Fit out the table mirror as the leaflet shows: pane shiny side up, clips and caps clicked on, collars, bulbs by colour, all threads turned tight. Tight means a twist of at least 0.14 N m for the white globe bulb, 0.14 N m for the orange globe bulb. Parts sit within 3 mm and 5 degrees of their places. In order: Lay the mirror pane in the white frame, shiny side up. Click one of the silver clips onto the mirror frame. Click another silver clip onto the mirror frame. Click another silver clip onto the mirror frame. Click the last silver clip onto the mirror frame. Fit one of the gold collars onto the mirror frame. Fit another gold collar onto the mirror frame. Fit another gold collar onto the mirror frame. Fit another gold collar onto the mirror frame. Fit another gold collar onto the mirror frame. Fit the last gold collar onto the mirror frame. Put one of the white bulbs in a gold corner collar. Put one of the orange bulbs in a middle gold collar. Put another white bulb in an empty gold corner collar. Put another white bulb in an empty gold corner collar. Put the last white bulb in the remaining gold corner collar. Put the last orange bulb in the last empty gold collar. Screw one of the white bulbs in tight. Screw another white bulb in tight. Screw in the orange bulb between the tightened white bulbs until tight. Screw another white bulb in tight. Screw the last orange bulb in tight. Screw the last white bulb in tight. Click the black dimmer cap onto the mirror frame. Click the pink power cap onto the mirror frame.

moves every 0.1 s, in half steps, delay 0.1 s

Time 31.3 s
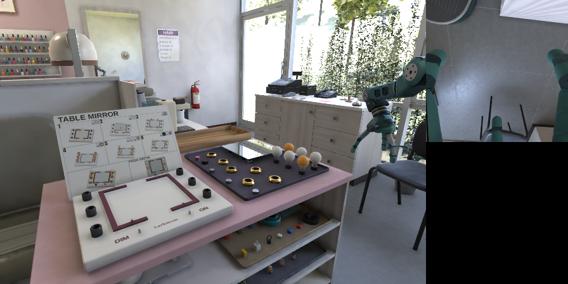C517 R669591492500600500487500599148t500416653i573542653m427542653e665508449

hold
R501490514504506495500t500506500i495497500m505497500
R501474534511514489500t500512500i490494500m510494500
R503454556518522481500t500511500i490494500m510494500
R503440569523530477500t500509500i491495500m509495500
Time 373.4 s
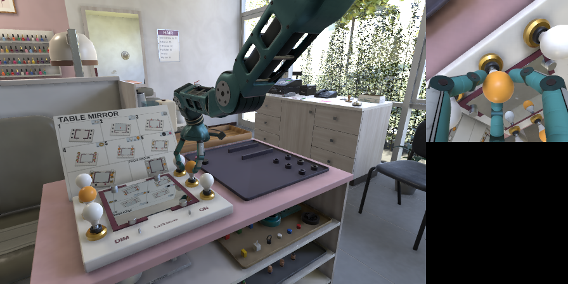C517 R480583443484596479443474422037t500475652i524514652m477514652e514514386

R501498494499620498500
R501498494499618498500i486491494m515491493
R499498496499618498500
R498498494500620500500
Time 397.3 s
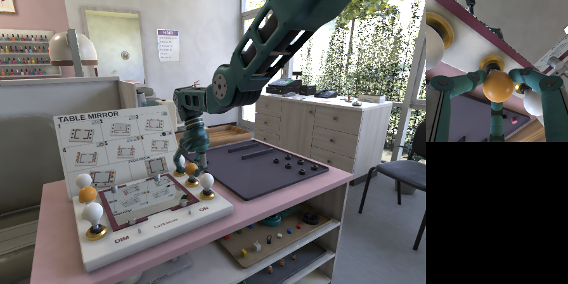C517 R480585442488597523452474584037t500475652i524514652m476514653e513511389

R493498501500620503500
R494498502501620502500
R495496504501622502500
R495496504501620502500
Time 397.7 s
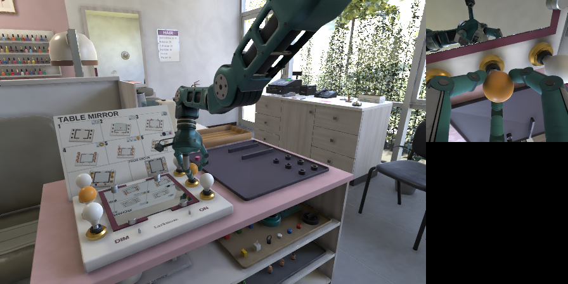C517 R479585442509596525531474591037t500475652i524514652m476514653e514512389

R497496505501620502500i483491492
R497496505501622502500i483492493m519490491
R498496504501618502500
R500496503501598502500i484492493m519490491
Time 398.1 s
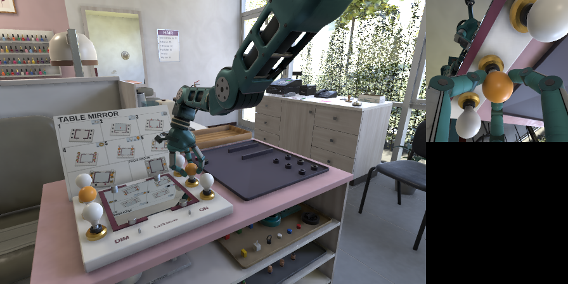C517 R479585443525596509589474538037t500475652i523513652m476514653e515513388

R498494501503574500500t500513495i485493494
R497494500503542500500i485493494
R497494500i485493494
Ri484492493
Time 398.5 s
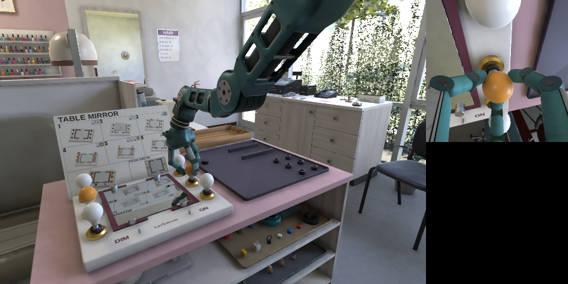C517 R479585443526597499597474497037t500475652i523514652m476514653e515514387

Ri483492493
Rt500509497i487494495m514492494
Rt500503499i496498499m505497498
Rt500499500i501500500m499500500
R500496500500498500500t500499500i501501500
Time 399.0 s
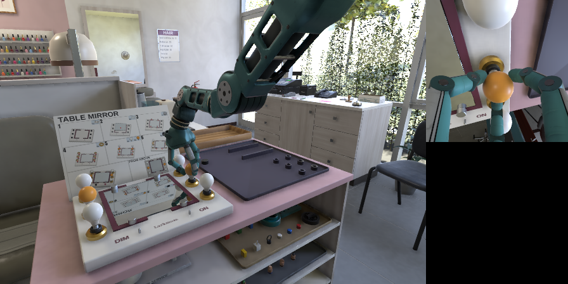C517 R479585443526597499597474497039t500474652i524514653m475515654e515514387

R500496497500490500500t500498500i501501500m499501500
R502498496499472498500t500498499i502501499m499501499
R502500496499448498500t500494500i504503499m496502499
R502500496500418500500t500489500i510506499m492505499
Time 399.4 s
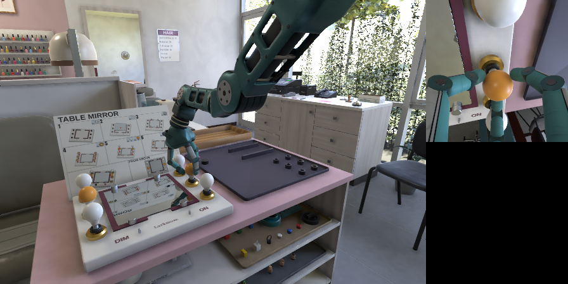C517 R479584443526597504595474516045t500471652i527516652m472516653e515514387

R503502495500396500500t500484501i513508500m488507500
R503502495499384498500i510506500
R503500495499380498500t500493500i505503500m495503500
R503498498500380500500
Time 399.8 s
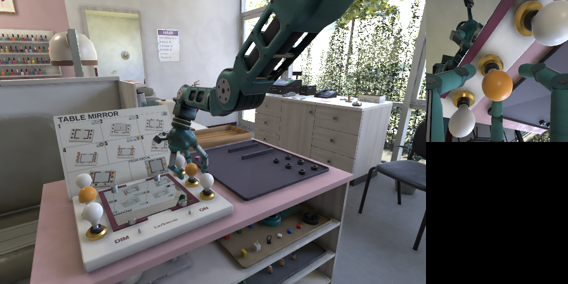C517 R479584442518596520565474572072t500456653i538522652m462522653e515513388

R504500499500382500500
R503500500499382498500
R503500500499380498500
R503498500499380498500
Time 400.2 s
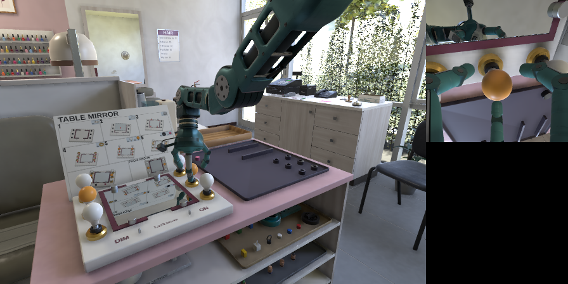C517 R480584442494596526479473594073t500455652i539522652m461522653e513511389

R503498500499382498500
R504492502499382498500
R506484501500382500500
R510472503500380500500
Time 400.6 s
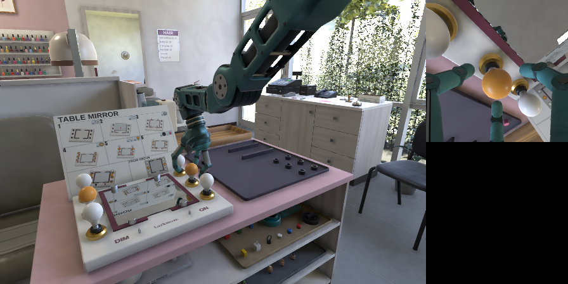C517 R480582442477596513416474547073t500455652i539522652m461522653e513512388

R511462504500380500500
R511452511502380499500
R508450514502382499500
R501466514500382500500
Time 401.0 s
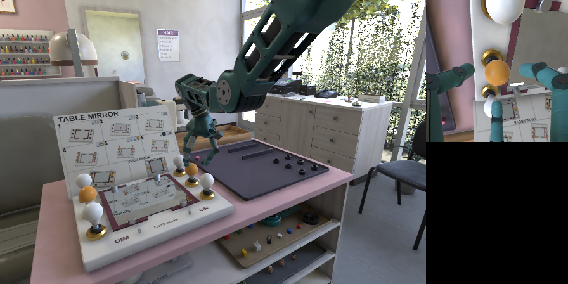C517 R482573444475596492409474468073t500455652i539522652m461522653e515514387

R496486514500384500500
R493498511502402499500
R490498503502428499500
R476492483500450500500
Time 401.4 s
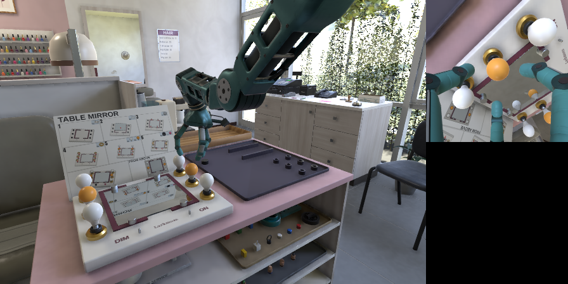C517 R481572446487597478450474418073t500455652i539522652m461522653e515513388

R462484461500460500500
R446476441500460500500
R435474427500454500500
R430474420500450500500
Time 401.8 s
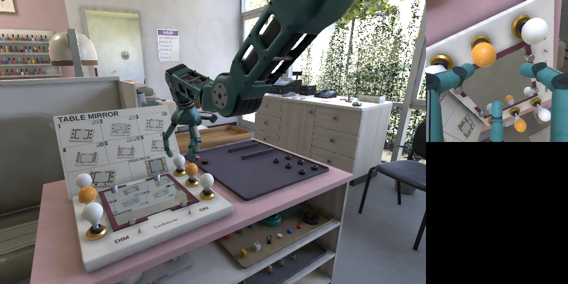C517 R472567435494597475477474406073t500455652i539522652m461522653e511516381

R428480419500448500500
R427482420498448501500
R427486420498448501500
R426492419498448501500
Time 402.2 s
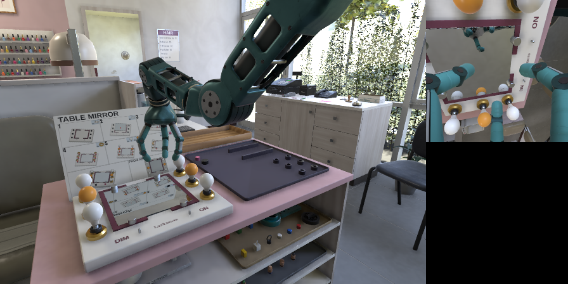C517 R457563419504597475513475404073t500455652i539522652m461522653e505518373

R427496417498446501500
R427500417500446500500
R426504419500448500500
R427510420498448501500
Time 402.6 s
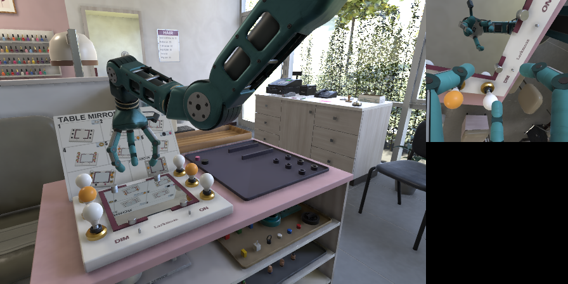C517 R442563402513597478548474416073t500455652i539522652m461522653e498517366

R427514420498448501500
R430518420498448501500
R432520424500452500500
R446518438500462503500
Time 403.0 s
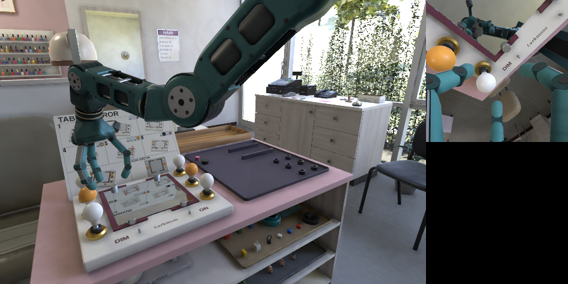C517 R428567386521596484575473439073t500455652i539522652m461522653e489513359

R463514456500472503500
R480508478
R492502493
R501500502500500500500
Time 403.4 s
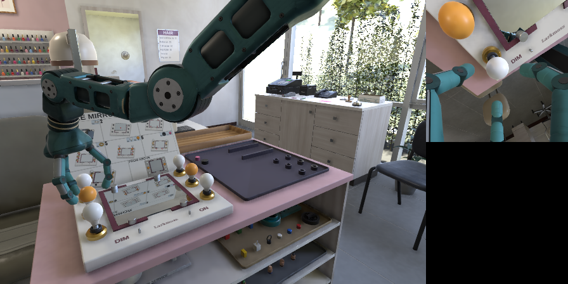C517 R422569380522597487582474449073t500455652i539522652m461522653e486510356

hold
hold
R503516498t500503500i498499500m503498499
R508534497t500505500i496498500m505497499
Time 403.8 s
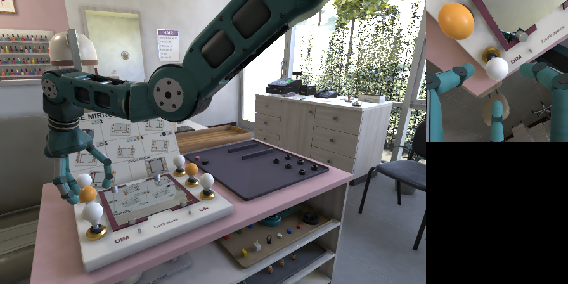C517 R423569380522597487582474449073t500455652i539522652m461522653e486510356

R511544494t500505500m505497500
R509542495t500505500i496498500m504498500
R509538495t500505500i496498500m504498500
R508530497t500505500i496498500m504498500
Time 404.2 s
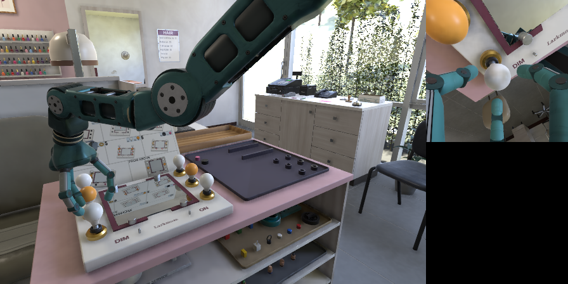C517 R425578379523596486582474449061t500462652i534520652m467519652e488513356

R505522496t500505500i496498500m504498500
R503518498t500505500i496498500m504498500
Rt500505500i496498500m504498500
Rt500505500i496498500m504498500
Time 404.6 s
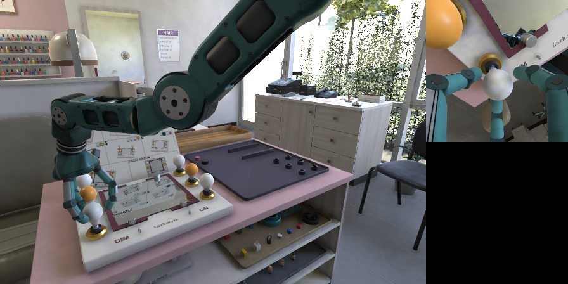C517 R426582378522597487582474449050t500468652i530517652m472516652e489513355

R500500500t500505500i496498500m504498500
R500500500500502500500t500505500i496498500m504498500
R500500500500506500500t500505500i496498500m504498500
R501500502500512500500t500501500i496498500m499500500
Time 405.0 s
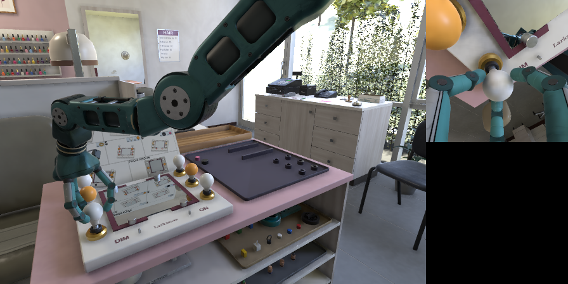C517 R426582378522597486581474448041t500474653i526515653m475515653e489513355

R501502502500530500500t500504498i494497498m506497498
R504504502500552500500t500509496i488493495m513493495
R504502502500580500500i489494495
R504502502500604500500m512493495
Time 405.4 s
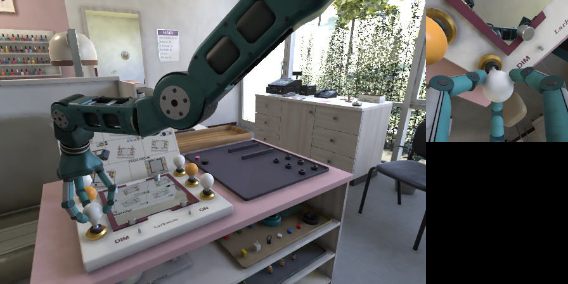C517 R426583378517597481565474429038t500475652i524514652m475514652e489513355

R504502502500616500500t500509497m512493495
R506502501500618500500t500510496i488493495m514492494
R504502499500620500500t500512495i486492494m515491493
R504502499499620498500m516490493
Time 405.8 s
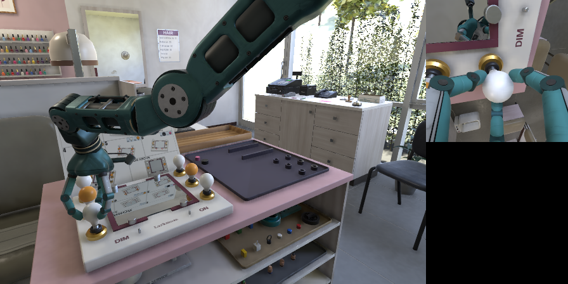C517 R426583378495596474483474405037t500475652i524514652m476514652e488512355

R503500498499620498500
R503500498499618498500i485492494
R502500496500618500500
R502500496500618500500
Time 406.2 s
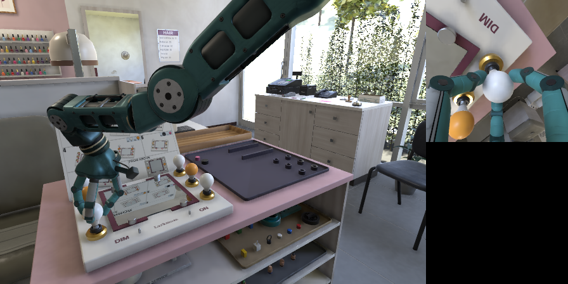C517 R426583378477596487418474450037t500475652i524514652m476514652e486511356

R501500494499618498500
R499500496499618498500
R499500496500620500500
R498500497498620501500
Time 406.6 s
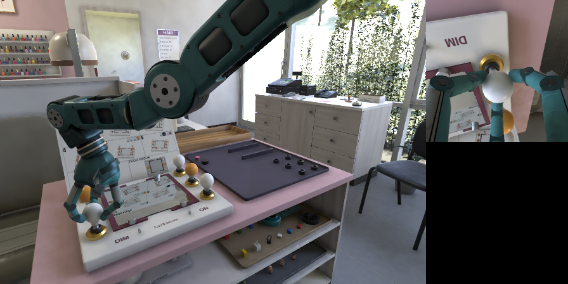C517 R427583378475597505405474518037t500475652i524514652m476514652e485509356

R498500497498620501500
R496500498498620501500
R496500498500620500500
R494500499500620500500
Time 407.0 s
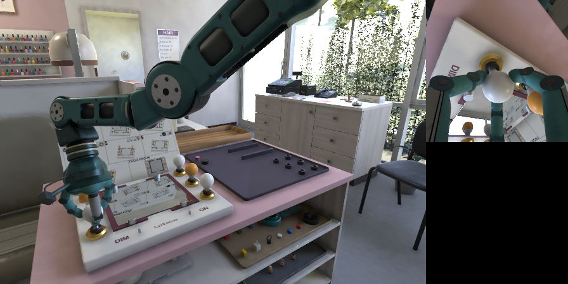C517 R426583377490597524460474588037t500475652i524514652m476514652e486509357

R496500501501618502500
R496500501500618503500
R497500502500618503500
R495498504500614500500
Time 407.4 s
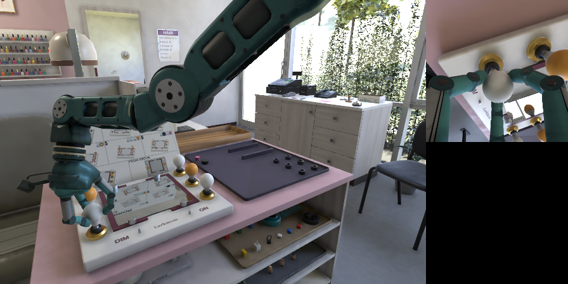C517 R426583377508597525529474592037t500475652i524514652m476514652e487511357

R497498502500596500500
R497496502501570502500
R498496501501538502500i485492494m516490492
R500496500501514502500
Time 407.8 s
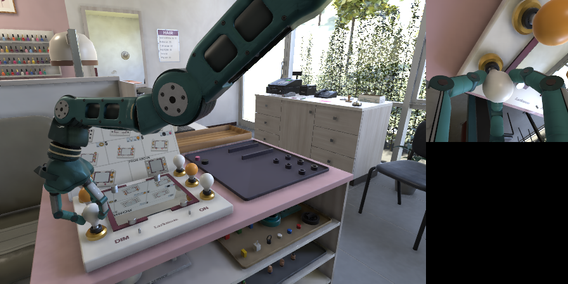C517 R426583378521597515578474557037t500475652i524514652m476514652e488512357

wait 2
Ri485492494m516489493
Ri485492494m516489493
R500494500i485492494m516489493
Ri485492494m516489493
R501494502m516489492
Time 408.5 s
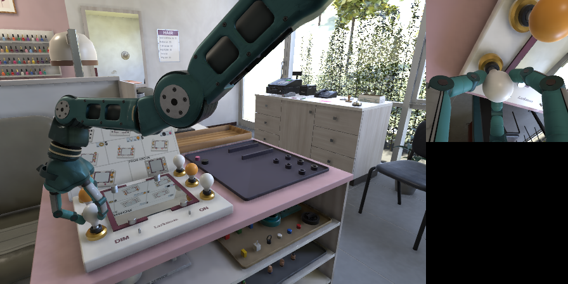C517 R426583378521597515578474557037t500475652i524514652m476514652e489513356

Ri485492493m516489492
Ri485492493m516489492
Ri485492493m516489492
Rt500506498i492496497m508494497
Rt500501500i500500501m501500500
R500494500500496500500t500499500i501500500m499500500
R500496500500494500500t500499500i501501500m499501500
R502496499500480500500t500498499i502501499m499501499
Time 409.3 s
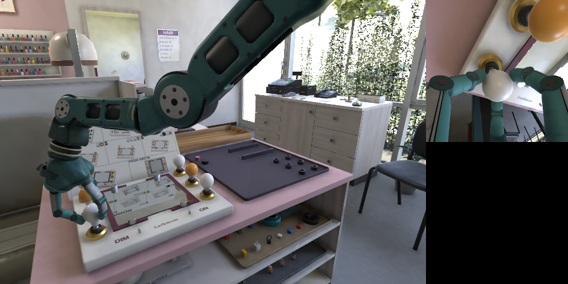C517 R426583378520597515577474558042t500473652i526515653m474515653e489513356

R503500498500462500500t500498499i502501499m499501499
R503502498502434499500t500494500i504502500m496502500
R506502498500406497500m497502500
R505500496499388498500
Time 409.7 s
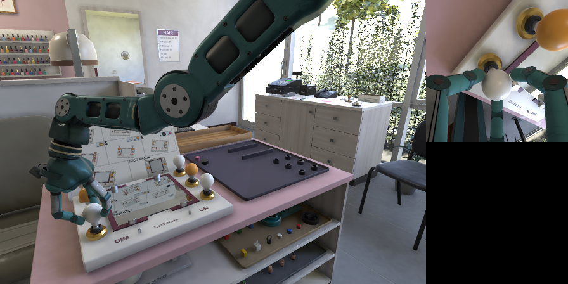C517 R426582378514596522554474580048t500468652i528516652m471516652e488512357

R504500499499382498500
R506500501500380500500t500499500
R506500501500382500500
R506500501499382498500
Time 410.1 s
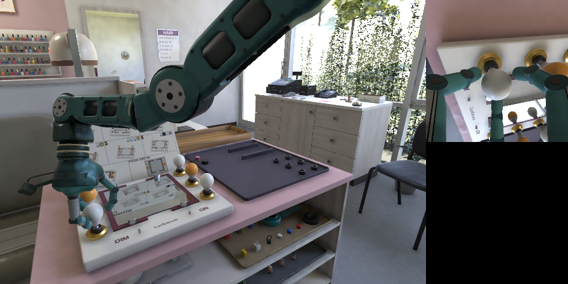C517 R426582378493596525476474593052t500466652i530517652m470517652e487511357

R501500502499380498500
R500498503500380500500
R502500503502380499500
R502500503502382499500
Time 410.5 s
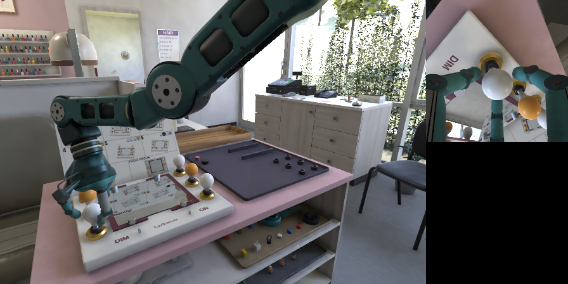C517 R426582378476596512414474544052t500466652i530517652m470517652e486510357

R501500502502382499500
R500500503500382500500
R498500504500380500500
R498500504500380500500
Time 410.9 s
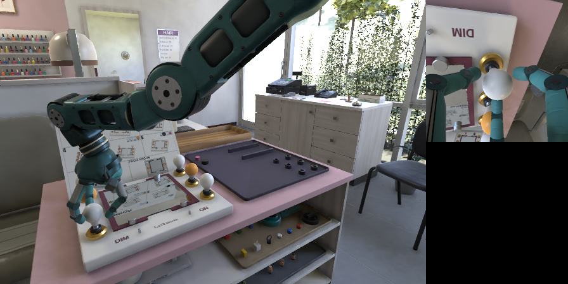C517 R426582378475596490410473466052t500466652i530517652m470517652e486510356

R497500502502380499500
R496500501502380499500
R496498501500382500500
R497500500501382502500
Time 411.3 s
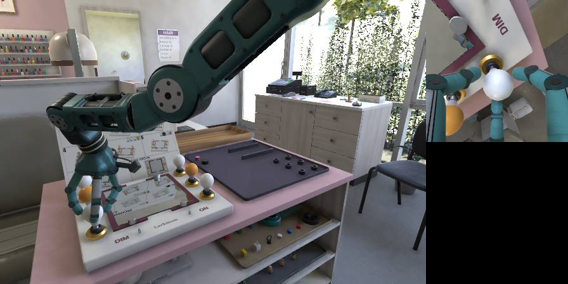C517 R426582379489597476457474414052t500466652i530517652m470517652e486511356

R497500500501380502500
R496500498501380502500
R496500498500380500500
R499500498500394500500
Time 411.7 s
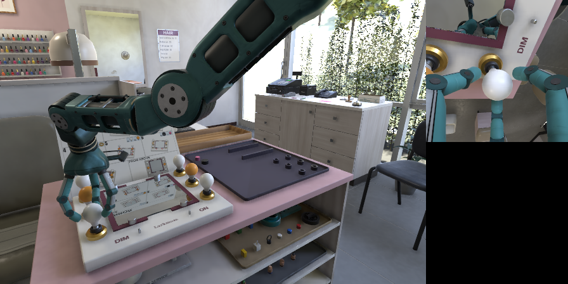C517 R426582378512597477545474415052t500466652i530517652m470517652e488513355

R499500498501418502500
R500500500501448502500
R500500500500476500500
hold
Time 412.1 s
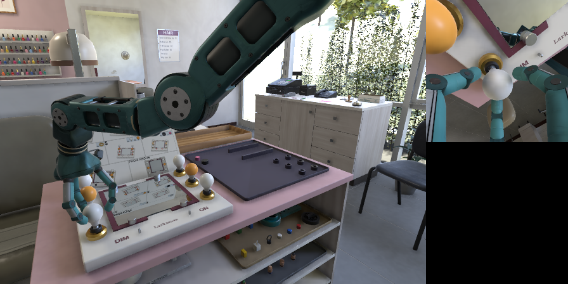C517 R426582378522597487582474448052t500466652i530517652m470517652e489514355

R500500500498500501500
hold
hold
Rt500505500i496498500m504498500
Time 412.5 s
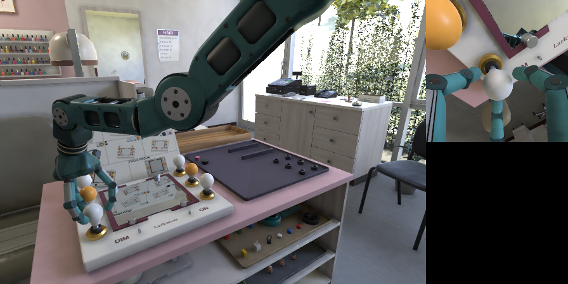C517 R426582378522597486582474449052t500466652i530517652m470517652e489514355

hold
Ri496498500m504498500
Rt500504500i496498500m504498500
Rt500504500i496498500m504498500
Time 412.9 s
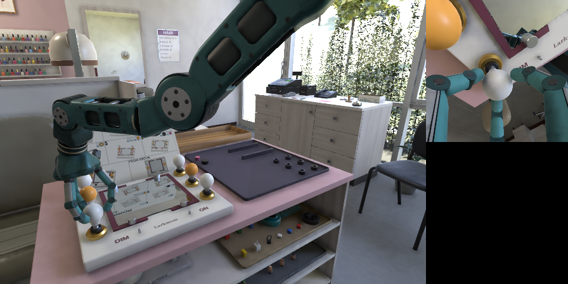C517 R426582378522597486582474449044t500470652i526515652m473515652e489514355

Rt500504500i501500500m501500500
Rt500501500i498499499m502499499
Rt500505498i492495497m508495497
Rt500510496i485491494m515492494
Rt500513495i482490492m518490492
R501500502500512500500t500512495
R501500502500534500500
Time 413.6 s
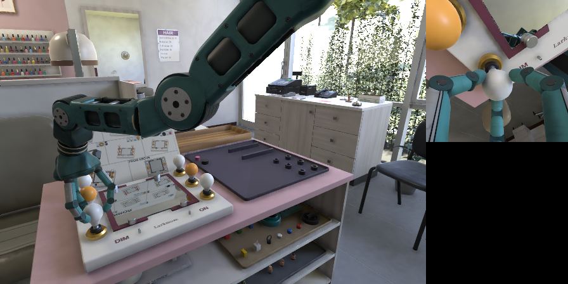C517 R426582378522597486582474449039t500474652i524514652m475514652e489514355

R502500503500566500500
R504500502500596500500
R504500502499614498500
R504500502499618498500
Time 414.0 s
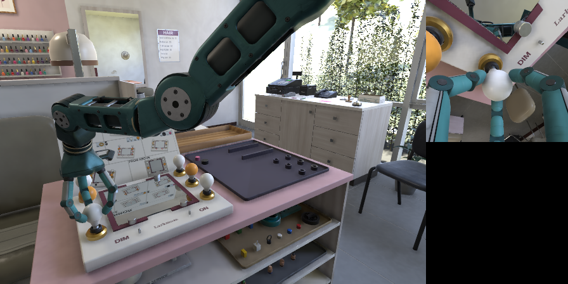C517 R426583378514597478554474420038t500474652i524514652m475514652e489514355

R506500501502620499500
R504498499502620499500
R504498499500620500500
R504500499499620498500
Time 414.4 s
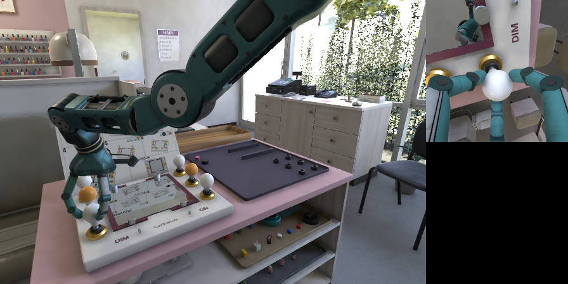C517 R426583378493597475476474406038t500474652i524514652m475514652e488512355

R503500498499620498500
R502498496500620500500
R502498496500620500500
R502500496500620500500
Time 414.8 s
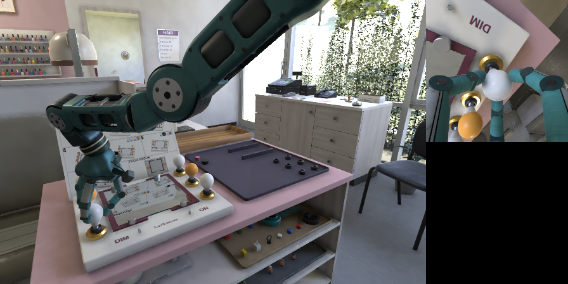C517 R426583378476597489414474456038t500474652i524514652m475514652e486510356

R500500497497620500500
R500498497498620501500
R498498497500620500500
R498500497500620500500
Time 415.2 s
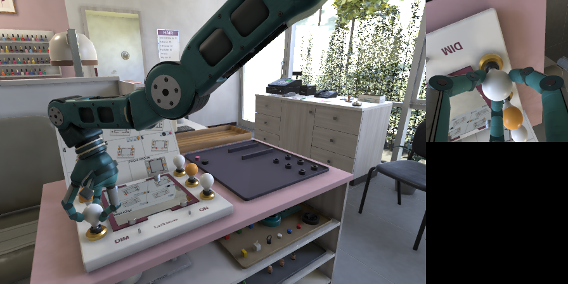C517 R426583378477596513415474545038t500474652i524514652m475514652e486510357

R497500500498622501500
R497498500498620501500
R496500501498620501500
R496500501500620500500
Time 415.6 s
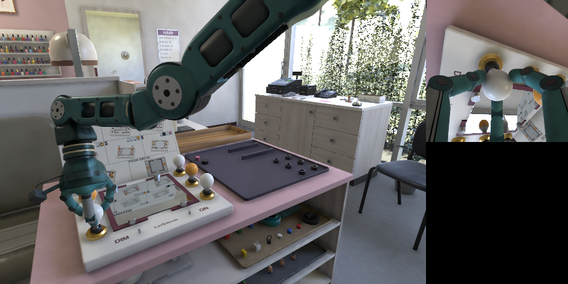C517 R426583378495597525477474594038t500474652i524514652m476514652e486510357

R497498502501622502500
R497500502501620502500
R497500502501608502500
R500498503501584502500i483492493m517491492
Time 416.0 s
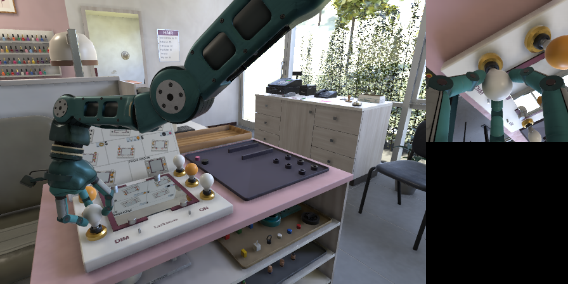C517 R426583378516597521556474579038t500474652i524514652m475514652e488512357

R498498501501554502500
R500500500501524502500
R500498500
R500498500500500500500
